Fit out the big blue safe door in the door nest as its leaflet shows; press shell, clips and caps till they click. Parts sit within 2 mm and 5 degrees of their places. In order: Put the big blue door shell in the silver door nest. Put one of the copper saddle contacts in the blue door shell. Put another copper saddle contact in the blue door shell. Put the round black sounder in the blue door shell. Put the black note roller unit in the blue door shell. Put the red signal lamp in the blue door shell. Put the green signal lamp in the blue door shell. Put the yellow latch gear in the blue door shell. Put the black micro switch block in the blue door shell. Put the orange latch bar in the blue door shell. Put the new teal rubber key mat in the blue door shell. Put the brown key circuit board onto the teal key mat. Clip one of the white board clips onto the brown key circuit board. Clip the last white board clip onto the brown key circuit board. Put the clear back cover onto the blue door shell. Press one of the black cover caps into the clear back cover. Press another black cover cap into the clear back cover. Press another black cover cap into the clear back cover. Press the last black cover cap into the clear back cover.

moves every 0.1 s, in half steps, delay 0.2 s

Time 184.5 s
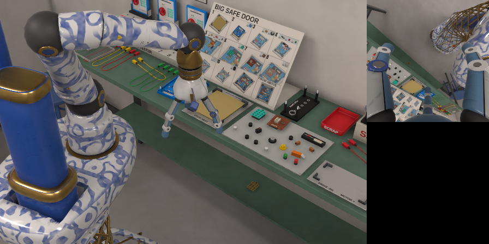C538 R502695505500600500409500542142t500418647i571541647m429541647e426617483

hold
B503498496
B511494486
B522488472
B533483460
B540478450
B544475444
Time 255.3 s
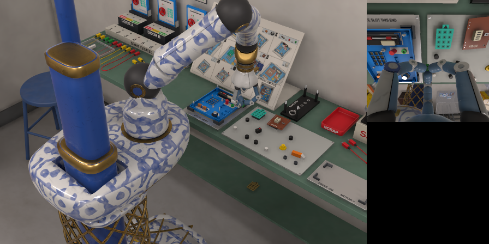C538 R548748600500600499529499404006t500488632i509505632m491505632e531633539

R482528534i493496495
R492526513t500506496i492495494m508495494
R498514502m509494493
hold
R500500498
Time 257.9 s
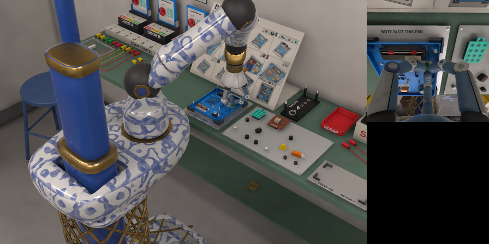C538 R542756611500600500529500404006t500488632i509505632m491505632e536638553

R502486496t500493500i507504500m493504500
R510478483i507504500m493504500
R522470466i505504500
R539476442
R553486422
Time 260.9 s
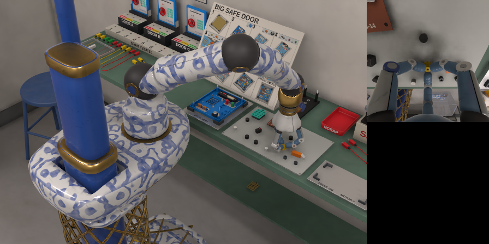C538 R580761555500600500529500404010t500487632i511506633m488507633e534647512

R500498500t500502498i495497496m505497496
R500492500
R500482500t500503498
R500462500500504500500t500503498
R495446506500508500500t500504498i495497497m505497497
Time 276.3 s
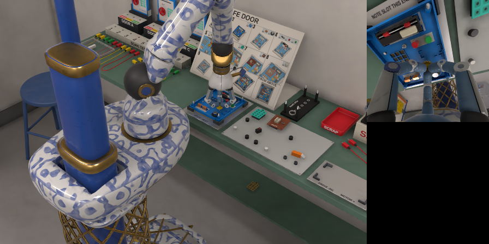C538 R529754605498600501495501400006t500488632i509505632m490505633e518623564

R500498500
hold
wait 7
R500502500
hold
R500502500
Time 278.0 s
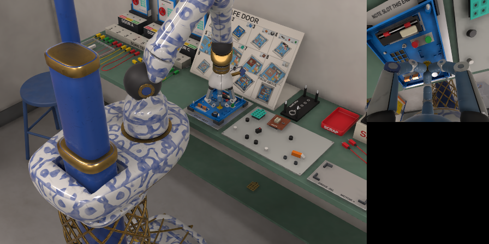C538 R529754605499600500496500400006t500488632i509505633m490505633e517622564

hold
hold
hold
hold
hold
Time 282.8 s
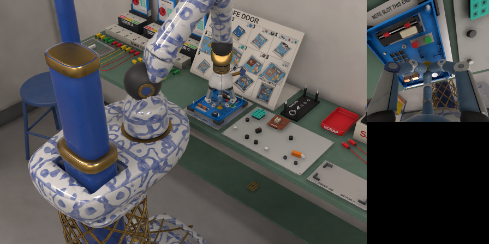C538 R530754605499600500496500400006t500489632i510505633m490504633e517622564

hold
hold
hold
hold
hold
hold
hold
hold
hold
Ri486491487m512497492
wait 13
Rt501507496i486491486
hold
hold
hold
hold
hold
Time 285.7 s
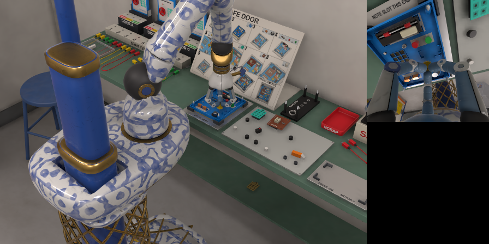C538 R530754605499600500496500400006t500488632i510504633m491505633e517622564

hold
hold
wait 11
Rt501508495i485492487m511495492
hold
hold
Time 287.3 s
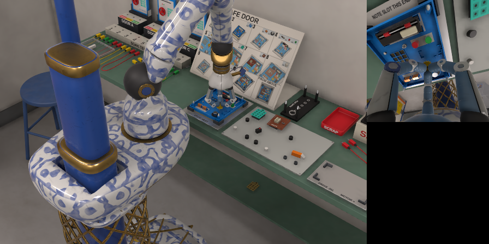C538 R530754605499600500496500400006t500488632i510504632m491506633e517622564

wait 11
Rt501508495i485493487m510494492
hold
hold
hold
hold
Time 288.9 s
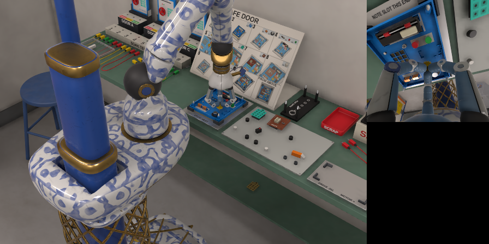C538 R530754605499600500496500400006t500488632i509504632m491505633e517622564

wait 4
R500496500
R500494500
R500494500
hold
hold
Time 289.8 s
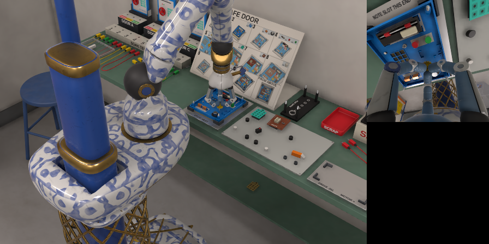C538 R530753605500600500496500400006t500488633i509504632m490505633e517622564

hold
hold
hold
R498500500t501509494i486493488
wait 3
R500502500
R500504500502500500500
hold
hold
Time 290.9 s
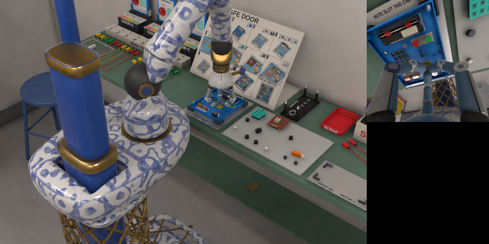C538 R529753605499600500496500400006t500488633i509504632m490505633e517622564

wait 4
R500498500
hold
hold
hold
Rt501509493i487493489m510493492
R500502500
R500504500
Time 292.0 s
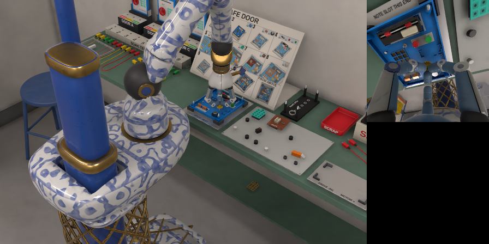C538 R529753605499600501496501400006t500488633i509504632m490505633e517622564

R502504500
R502504500
hold
R502502498500500502500
R502502498
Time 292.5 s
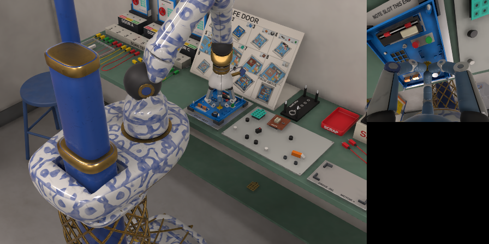C538 R530754605499600501496501400006t500488633i509504632m490505633e517622564

hold
hold
hold
hold
hold
hold
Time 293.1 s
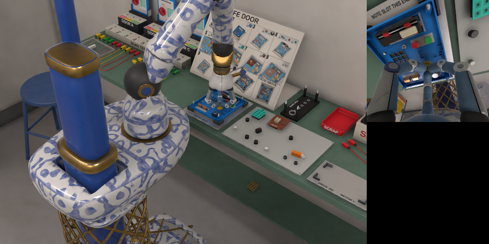C538 R530755605498600501496501400006t500488633i509504632m490505633e518623564

hold
hold
hold
hold
hold
hold
hold
hold
hold
Rt501510493i488494490
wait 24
Rt501510492i489493490m510492491
hold
hold
hold
hold
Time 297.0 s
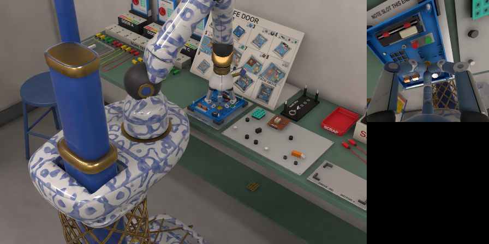C538 R530755605498600501496501400006t500488632i509504632m490505633e518623564

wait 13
Rt501510492i490493491
hold
hold
hold
hold
hold
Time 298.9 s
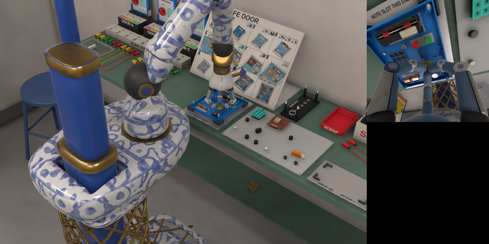C538 R530755605498600501496501400006t500488632i509504632m490505633e518623564

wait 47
Ri490493492m510491491
hold
hold
R500498500
R500496500500500498500
hold
hold
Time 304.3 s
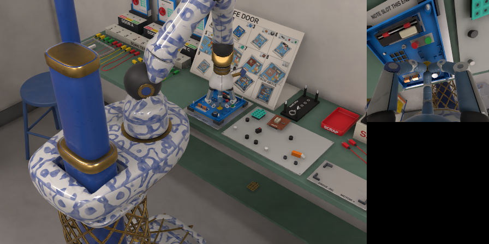C538 R530754605498600501496501400006t500488632i509504633m490505633e518623564

hold
R500498502498482500500
R500496502498462500500e519510478
R498494502500442500500e535518462
R500494502500430500500
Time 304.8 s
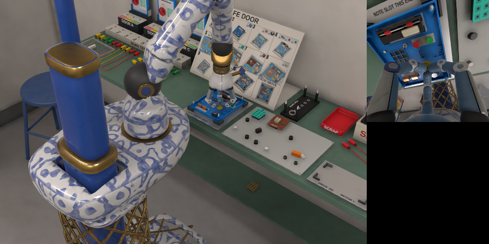C538 R530754605499600500504500400006t500488632i509504633m490505633e518622564

R500496502500424500500
R498500502500422500500e528522471
R498500500500422500500e537530462
R500500500500422500500
R500500500500422500500
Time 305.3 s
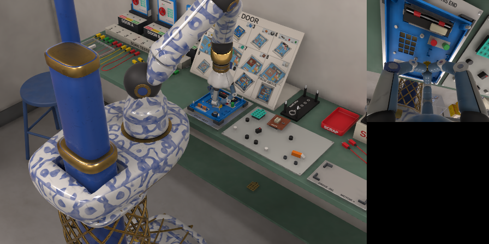C538 R529753606500600500564500423006t500488632i509504633m490504633e525627556

R500502500500422502500
R500502500500422502500
R500500500500424500500
R498500500500436500500
R498500500500452500500
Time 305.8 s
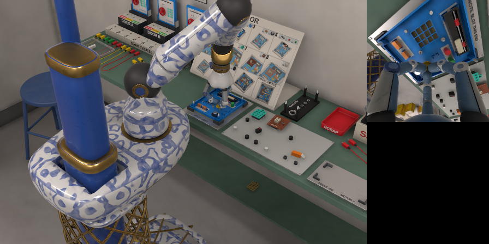C538 R530753606499600500599501483006t500488632i509504633m490504633e532633549

R500500500500474500500
hold
hold
R500500500500500500500
R502502500
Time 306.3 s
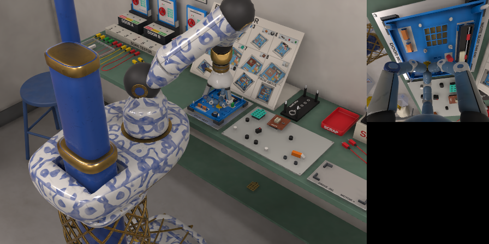C538 R530753606500600500599500512006t500488632i509504633m490504633e534636546

R502506500
R500508500
R500510500
R500510500
R500510500
R500508498i490492490m510493492
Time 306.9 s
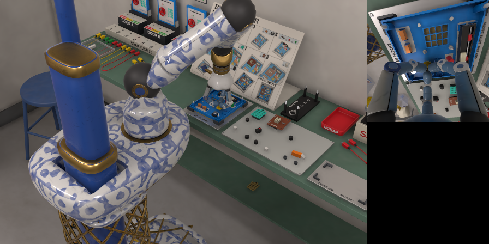C538 R530755606500600500599500512006t500488632i509504633m490504633e535637547

R500508498
R498510500
R498510500
R500500500
hold
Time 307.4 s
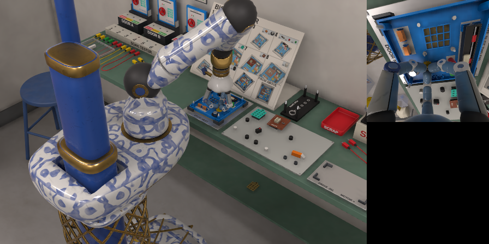C538 R530757606500600500599500513006t500488632i509504632m490504632e536638548

hold
hold
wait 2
Ri490493492
R500498500t500505497i495497497m505497497
Rt500499500i499500500m501500500
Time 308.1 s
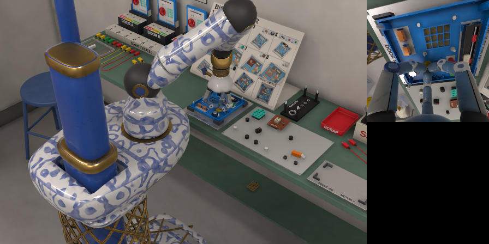C538 R530757606500600500599500512006t500488632i510504632m490504633e536638548

R500498500i501500500m499500500
R500498500t500498500i502501500m498501500
R500492500500500498500t500497500i503502500m497502500
R502486498500496498500t500493500i507505500m493505500
R513476489500480500500t500491500i509506500m491506500
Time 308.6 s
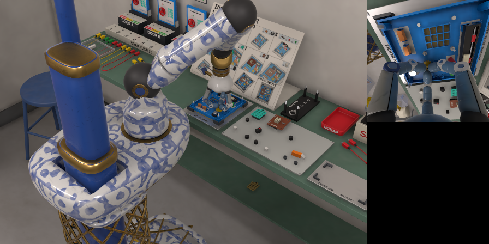C538 R530757606500600500599500512007t500487632i510504633m490505633e536638548

R525468477500462500500m493505500
R536474466500442500500i505504500
R543486461500424500500i502502500
R547496459498416502500
R547500457498416500500
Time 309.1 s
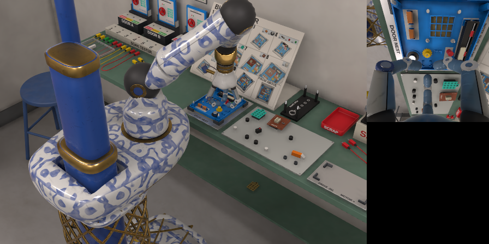C538 R534751602501600500593499537028t500478632i519510633m481511633e534636540

R547500457500416500500
R545500457500416500500
R545500459498416500500
R545502459498414498500
R547504459500414498500
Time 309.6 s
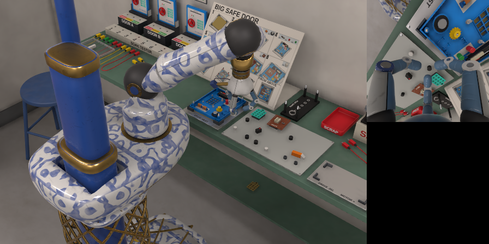C538 R546750591500600501542500591030t500477632i520511633m480511633e536644523

R545506459500416500500
R543516461498416500500
R536526466498418498500
R523530478500434498500
R509524493500454500500
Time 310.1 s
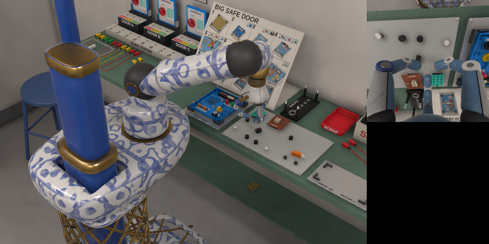C538 R558752580500600501468499595030t500477632i520511633m480511633e536652511

R502514500498476500500
R500506500
hold
hold
R502506500500522500500
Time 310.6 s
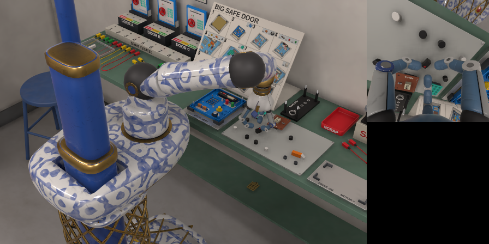C538 R561757577500600500436500577030t500477632i520511633m480511633e538658509

R504512498500540500500
R502514498500532500500
R500512500500514498500
R500508500
R500504500500500500500
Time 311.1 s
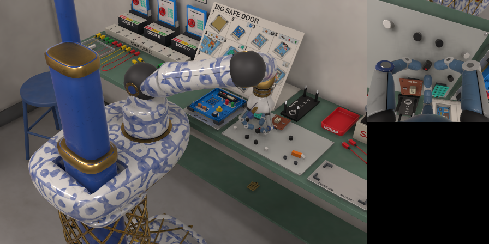C538 R562759577500600500451500587030t500477632i520511633m480511633e538658510

hold
hold
R500498500t500503501i498499500m503499500
Rt500505501i496498500m505498500
Rt500505500i496498500
R500500500t500504500i496498500m504497500
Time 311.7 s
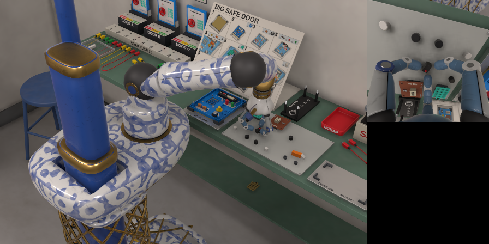C538 R562760577500600500453500588029t500478632i520511633m481511633e539658510

Rt500504500i496497500m504497500
Ri496497500m504497500
Rt500504500i496497500m505497500
Rt500502500i498499500m502499500
Rt500502498i497499498m503498498
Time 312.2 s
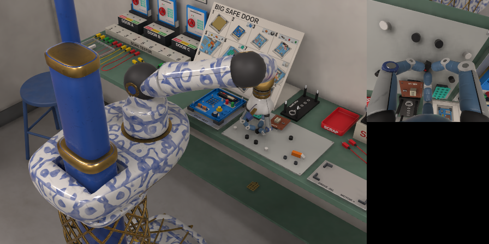C538 R562760577500600500453500588014t500485633i514508633m487507633e539658510

Rt500503497i495497496m505497496
R500500500
R500492500i494497496m505497496
R500482500m506497495
R500462500500496500500t500504497i493497495m507496495e489486491
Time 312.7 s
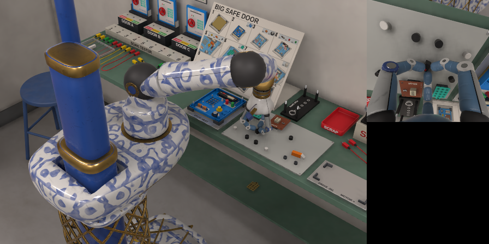C538 R562760577500600500453500588014t500485633i514507633m488507633e539658510

R495446506500490500500
R473448525500484500500t500505497i492496495m507496495
R446460546500480500500
R431478560500478500500
R426492564500478502500
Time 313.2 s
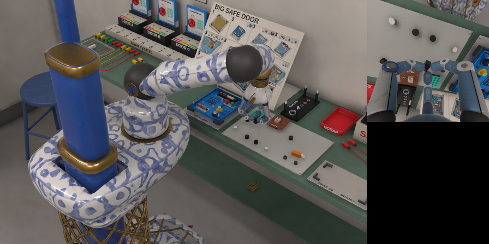C538 R558749580501600500445500584014t500485632i514507633m488507633e536653510

R424500566500478502500
R426504564500478502500
R437516555502482502500
R451528543502486502500
R471530525
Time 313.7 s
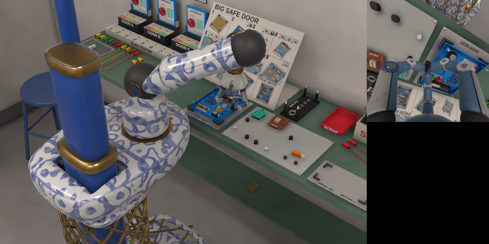C538 R539748597501600499430501571014t500485633i514507633m488507633e540650523

R489526509
R498516500
hold
hold
hold
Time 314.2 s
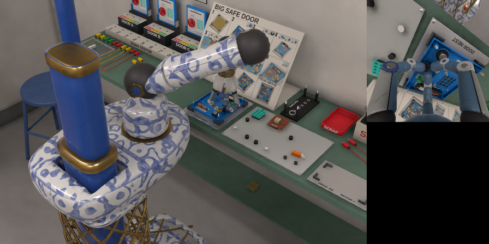C538 R534754601500600500427500568014t500485633i514507633m488507633e543653531

R500500500500498500500
R502502502
R502506502
R500508502
R500508500
R500508500
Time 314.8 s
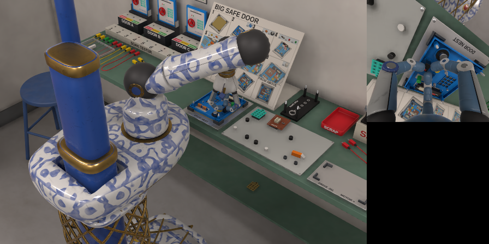C538 R534755602500600500426500568014t500485633i514507633m488507633e544654531

R500510500
hold
R500502500
R500500500
hold
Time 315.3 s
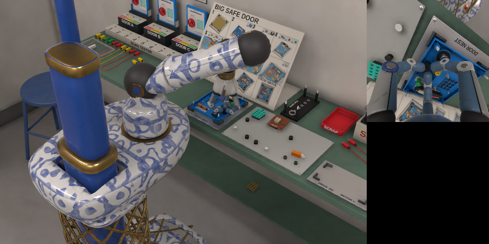C538 R534757602500600500427500568014t500485632i513507633m488507633e544655532

Rt500504498i492496494
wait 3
R500498500t500502499i495498497m504498497
R500498500500498498500t500501500i499500500m501500500
R500498500t500499500i501501500m499501500
R500498500t500498500i502501500m498501500
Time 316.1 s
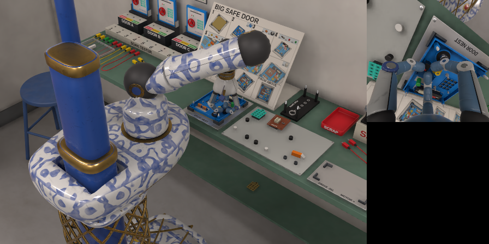C538 R534757602500600500427500568014t500485633i513507633m488507633e544655532

R500492500t500497500i503501500m497501500
R502486498t500495500i505503500m494503500
R512476487500492500500i503502500
R525470473500482500500i502502500m497502500
R546474451500470500500m499501500
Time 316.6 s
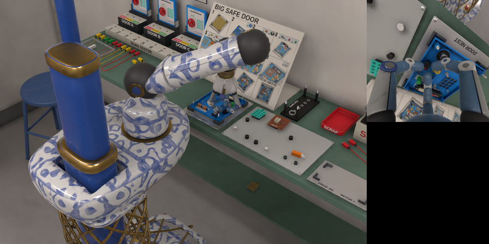C538 R534755602501600500426500567020t500482633i516508633m485508633e544653531

R564486435500462500500
R573494426500458500500
R575498424498458500500
R573500424498458500500e479524435
R573500424498458500500
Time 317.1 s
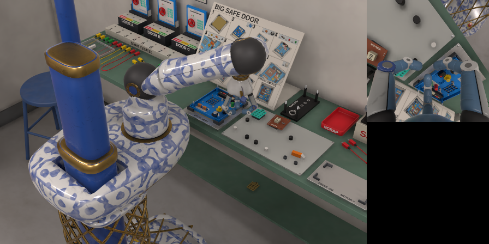C538 R547750588500600501411500545026t500479633i518510633m482510633e538653515

R573500424500458500500
R575500424498456498500
R575502424498456498500
R573502424498458498500e485508474
R573502424500458500500e488502482
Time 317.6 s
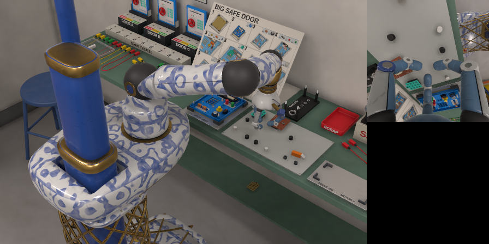C538 R566750568500600501400500508026t500479633i518510633m482510633e533659500

R573504426498458498500
R559518438498458498500
R543530455498458498500
R525532477500466498500
R509526491500476498500e506508503
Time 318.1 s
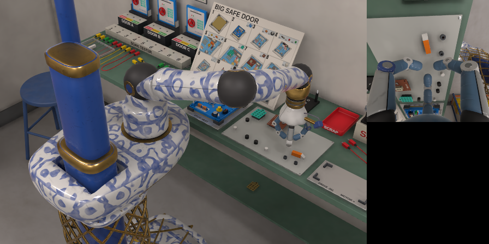C538 R584752550500600501404500471026t500479633i518510633m482510633e531663495

R502516500
R500504502
hold
hold
R500508500500498500500t500505500i495497500m505497500
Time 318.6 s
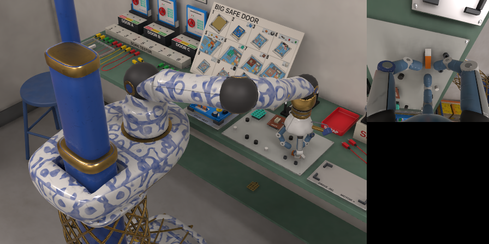C538 R588758546500600501411500454026t500479633i518510633m482510633e532666495

R500516500
R500518502t500505500
R500512500t500504500i495497499m505497499e505496509
Rt500504500i495497500m505497500e501486508
Rt500501500i495497500m505498500
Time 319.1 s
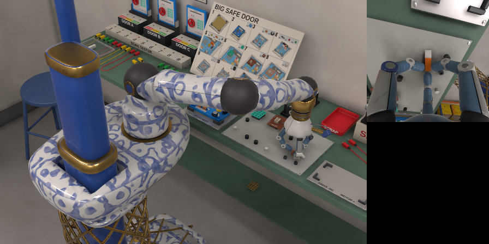C538 R588760547500600501412500453016t500484633i514508633m486508633e533668495

Rt500501499i498498498m501499499
Rt500503497i496497495m504498496
Rt500504496i495496494m505498495
Rm504498496
Rt500504497m503499498
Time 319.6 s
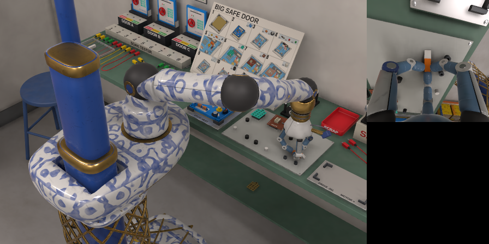C538 R588761546500600501412501453012t500485633i512507633m489506633e533666496

Rm502499499
R500498502m501499500
R500492502498500500500
R500482500
R500460500500502500500i496494496
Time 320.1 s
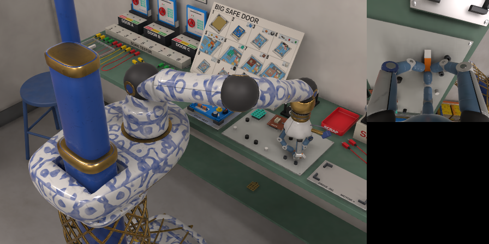C538 R588761547500600501412501453010t500485632i511508632m491505631e533666496

R495444507500504500500
R472446535500506500500
R446460564500506500500
R428478584500506502500
R421492594500508502500
